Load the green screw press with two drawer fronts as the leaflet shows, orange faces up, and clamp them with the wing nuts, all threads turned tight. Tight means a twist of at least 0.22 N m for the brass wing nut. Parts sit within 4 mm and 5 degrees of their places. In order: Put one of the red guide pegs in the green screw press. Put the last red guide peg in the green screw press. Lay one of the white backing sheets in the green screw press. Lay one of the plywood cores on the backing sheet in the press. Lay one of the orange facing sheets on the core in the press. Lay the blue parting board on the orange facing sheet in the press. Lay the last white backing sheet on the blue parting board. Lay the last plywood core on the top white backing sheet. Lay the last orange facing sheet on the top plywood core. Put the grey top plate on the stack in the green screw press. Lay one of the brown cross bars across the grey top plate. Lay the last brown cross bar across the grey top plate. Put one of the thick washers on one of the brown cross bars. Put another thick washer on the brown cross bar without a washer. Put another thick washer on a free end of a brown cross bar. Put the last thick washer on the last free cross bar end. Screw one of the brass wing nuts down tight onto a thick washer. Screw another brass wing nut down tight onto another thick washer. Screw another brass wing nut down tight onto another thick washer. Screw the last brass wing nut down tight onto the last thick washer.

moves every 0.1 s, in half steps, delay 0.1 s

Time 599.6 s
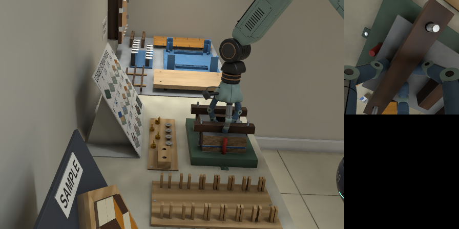C523 R550646567498600496498504600045t500468647i525517646m476517646e594515538

R500494500t500497500i506501501m494500501
R500474500i501499500m498499500
R496454501500496500500t500501500
R471448507498476500500m501500500
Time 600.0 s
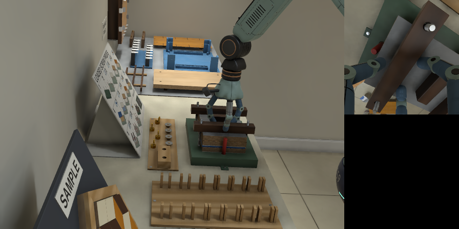C523 R549640567498600496497504600053t500465647i530517646m470517646e596512536

R441452511498452500500
R408462510501436504500
R385472504501426508500
R380498495503420508500
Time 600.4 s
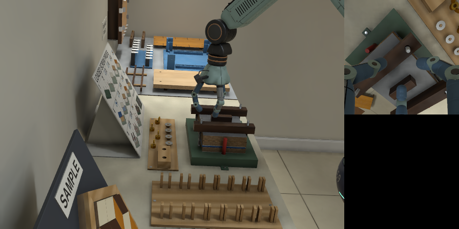C523 R531632569497600494454504589052t500466647i530517646m470517647e591516536

R381526492507416507500
R398562494509418505500
R417584499508420501500
R452582502506436497500
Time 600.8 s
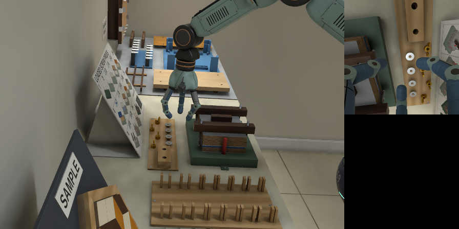C523 R509643568498600497411499545052t500466647i530517646m470517647e577535537

R482566503504456497500
R496536501504476499500
R500512500502492500500
hold
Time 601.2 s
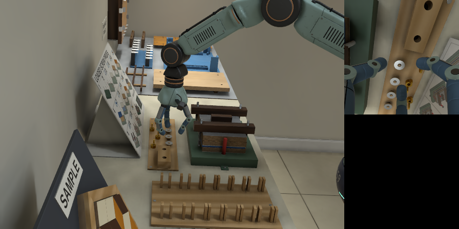C523 R506652568500600499403500525052t500466647i530517646m470517647e573543537

hold
hold
B500496500
B501491500
B503485500
